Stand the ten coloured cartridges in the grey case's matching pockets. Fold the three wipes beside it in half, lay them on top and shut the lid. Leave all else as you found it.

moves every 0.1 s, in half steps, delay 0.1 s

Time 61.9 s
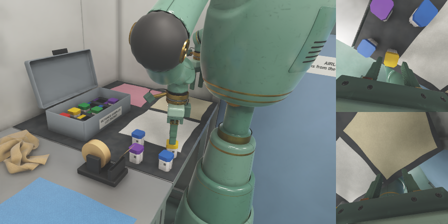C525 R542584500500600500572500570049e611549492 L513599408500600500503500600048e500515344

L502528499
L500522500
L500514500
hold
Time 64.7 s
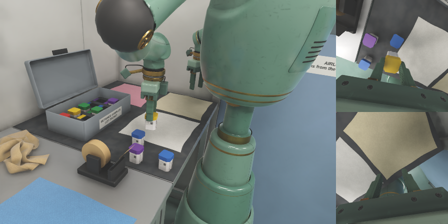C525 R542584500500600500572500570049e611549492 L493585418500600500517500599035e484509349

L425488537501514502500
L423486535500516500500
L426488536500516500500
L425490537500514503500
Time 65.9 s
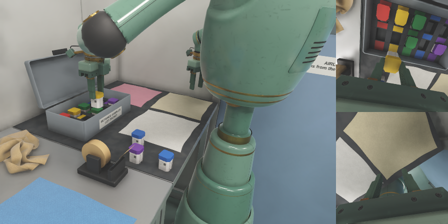C525 R542584500500600500572500570049e611550492 L443580441500600500536500593035e471518375

L462542517
L485554507500500503500
L497550500
L502538499
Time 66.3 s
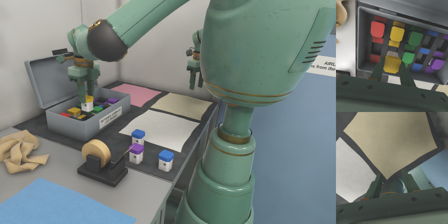C525 R542584500500600500572500570049e611550492 L434587445500600500536500593035e471523384

L503522498
hold
hold
hold
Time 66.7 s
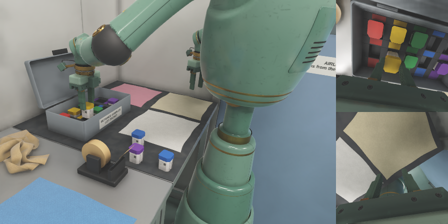C525 R542584500500600500572500570049e611550492 L434594445499600500537500593035e472525385

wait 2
L501502502
L501506502
L501508502
L501510502
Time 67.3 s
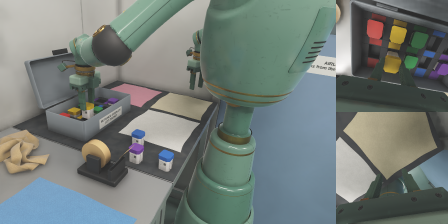C525 R542584500500600500572500570049e611550492 L434594445499600500536500593035e472525386

L501510502
L500510500
L500510500
L502512499
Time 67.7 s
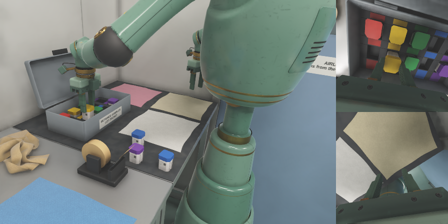C525 R542584500500600500572500570049e611550492 L434597446499600500536500593035e473526387

L502512499
L500510500
L500508500
L500510500
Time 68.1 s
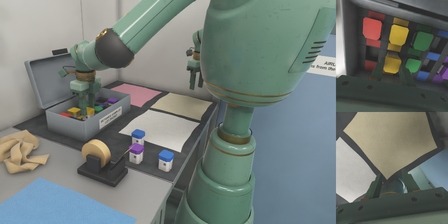C525 R542584500500600500572500570049e611550492 L434599446499600500536500593035e473527387

L502512499
L501510502
L501510502
L500508500
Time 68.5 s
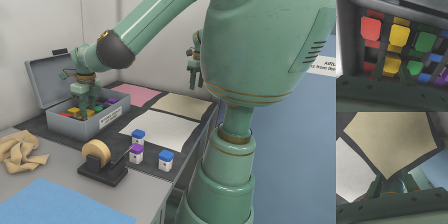C525 R542584500500600500572500570049e611550492 L434602446499600500536500593035e474527388

L500506497
L502504499
hold
hold
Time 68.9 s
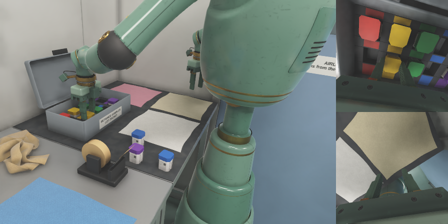C525 R542584500500600500572500570049e611550492 L434604446499600500536500593035e474528389

L500500500500498500510
L500500500500498500507
L500500500500500500500
hold
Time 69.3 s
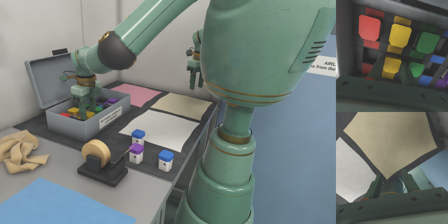C525 R542584500500600500572500570049e611550492 L434604446499600500536500593042e474528389

L500498500
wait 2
L500496500
L500480500
L502462499
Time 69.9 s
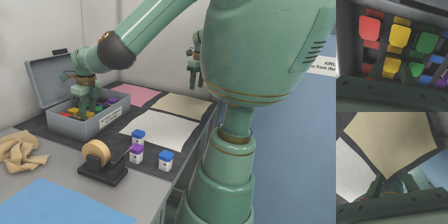C525 R542584500500600500572500570049e611550492 L434603446499600500536500593042e474528389

L503444498
L508434494
L528446478499502498500
L553464461499504498500e509480437
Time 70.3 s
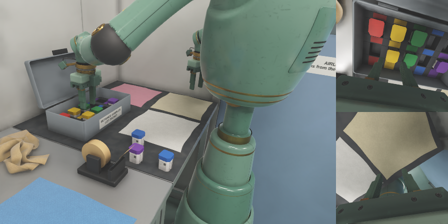C525 R542584500500600500572500570049e611550492 L435591445499600500536500593042e472524384

L567484452e517482431
L571496448500504497500e519478431
L573502447500504497500
L573504447499504498503
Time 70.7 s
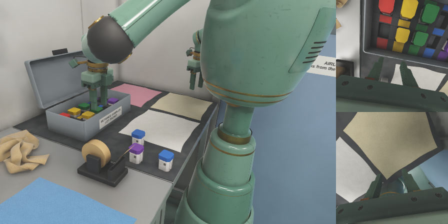C525 R542584500500600500572500570049e611550492 L450587434499600500539500592042e475519370

L573504447499504498500
L572504446499504498500
L572504446499504498500
L575504446502504499500
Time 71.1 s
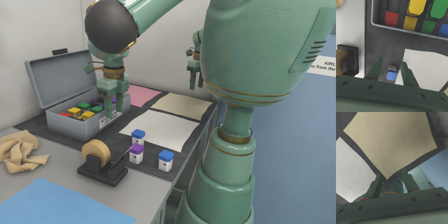C525 R542584500500600500572500570049e611549492 L465588423499600500542501591045e478512357

L573502447502504499500e515458458
L573502447499504498500
L571502448499504498500
L571502448
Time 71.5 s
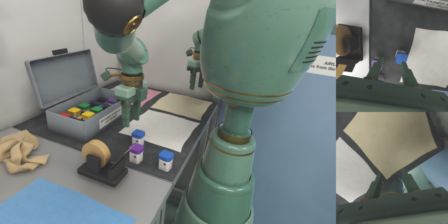C525 R542584500500600500572500570049e611550492 L481589411500600500545500590045e481502348

L571502448500504500500
L570502447500504500500
L571502448499504498500
L570506450499504498503
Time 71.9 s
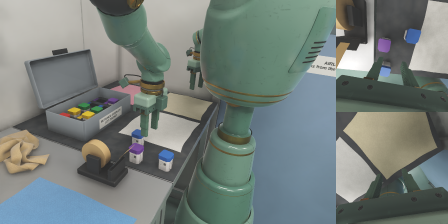C525 R542584500500600500572500570049e611550492 L497590400500600500547500588045e482494343

L559518456500504500500e523498484
L545530467e523512490
L526534482e516522498
L511532494e513524500
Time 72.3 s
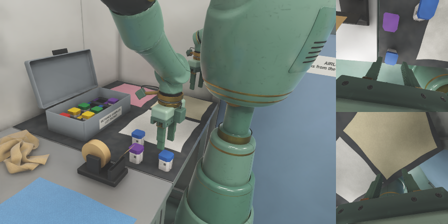C525 R542584500500600500572500570049e611550492 L508594392500600500549500587048e487494339

L503520500
hold
hold
hold
L499506498
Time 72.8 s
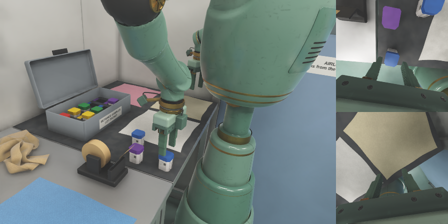C525 R542584500500600500572500570049e611550492 L509598391500600500549500587048e489497339

L499514498500502500500
L500522500
L500528500
L500522500
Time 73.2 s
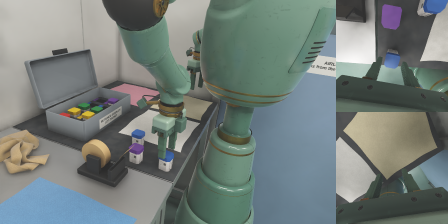C525 R542584500500600500572500570049e611550492 L509601391500600500550500587048e491499339

L502514499
L500508500
L500502500
hold
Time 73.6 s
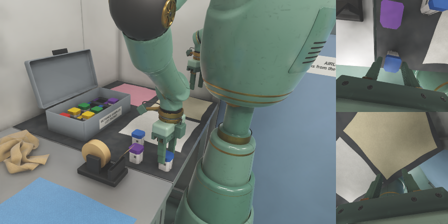C525 R542584500500600500572500570049e611550492 L509605391500600500550500587048e493502339

hold
L500498500500500500483
hold
L500500500
hold
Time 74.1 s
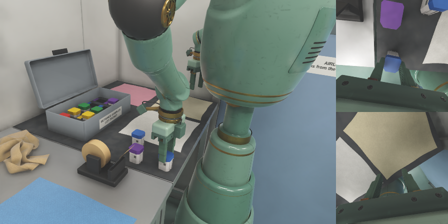C525 R542584500500600500572500570049e611550492 L509605391500600500550500587035e493502339

L500500500500500500494
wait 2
L500482500
L500460500
L500442500
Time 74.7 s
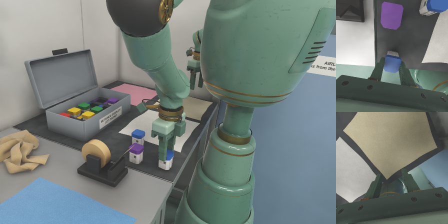C525 R542584500500600500572500570049e611550492 L509602391500600500550500587035e492501339

L497434505e446448515
L482440522499498498500e441458526
L465452543499496498500e456478525
L452470558500496500500
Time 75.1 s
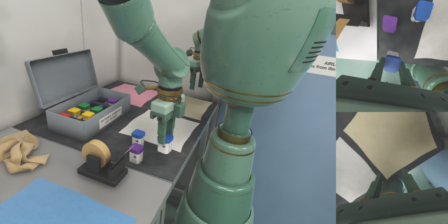C525 R542584500500600500572500570049e611550492 L506589394501600500549500587035e482491342

L447484565500496500500
L447490568500494500500
L446490571501494502500
L445490572501496502500
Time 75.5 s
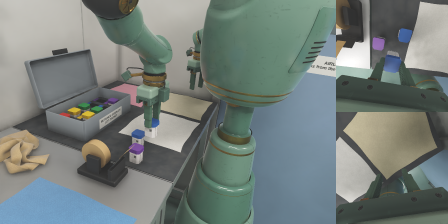C525 R542584500500600500572500570049e611550492 L495585408501600500545500589035e480496346

L445490569500496500500
L445490569500494500500
L445490569501494502500
L447490568501494502500
